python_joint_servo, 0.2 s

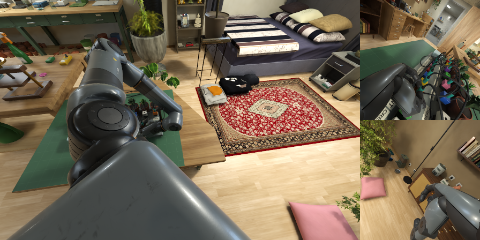R joints 135 94 -131 121 -90 106 -40, 391 -339 297, -1 0 -100, -20 -98 0, 28, tips 17 16 108, 27 77 109, 6 44 75, -13 40 67. L joints 62 80 -111 111 -111 99 86, 231 461 56, 8 89 -45, 97 4 26, 0, tips 18 -34 107, 25 -55 109, 6 -45 63, -14 -43 56. Torso joints 616. Base. Head 43 54. Camera 103 49 621, 42 40 -81, 68 -73 0
right.servo_j([2.355, 1.644, -2.282, 2.119, -1.575, 1.855, -0.703])
right.gripper.move(0.028)
right.move_thumb(0.017, 0.016, 0.108)
right.move_index(0.027, 0.077, 0.109)
right.move_middle(0.006, 0.044, 0.075)
right.move_ring(-0.013, 0.040, 0.067)
left.servo_j([1.087, 1.392, -1.939, 1.945, -1.933, 1.733, 1.506])
left.gripper.move(0.000)
left.move_thumb(0.018, -0.034, 0.107)
left.move_index(0.025, -0.055, 0.109)
left.move_middle(0.006, -0.045, 0.063)
left.move_ring(-0.014, -0.043, 0.056)
torso.move(0.616)
base.move(0.000, 0.000, 0.000)
head.move(0.752, 0.951)

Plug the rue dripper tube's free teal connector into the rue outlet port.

right.servo_j([2.356, 1.643, -2.281, 2.118, -1.573, 1.857, -0.702])
right.move_index(0.026, 0.077, 0.108)
left.servo_j([1.085, 1.386, -1.939, 1.941, -1.935, 1.735, 1.512])
left.gripper.move(0.002)
left.move_thumb(0.018, -0.032, 0.107)
left.move_index(0.025, -0.056, 0.109)
left.move_ring(-0.013, -0.043, 0.056)
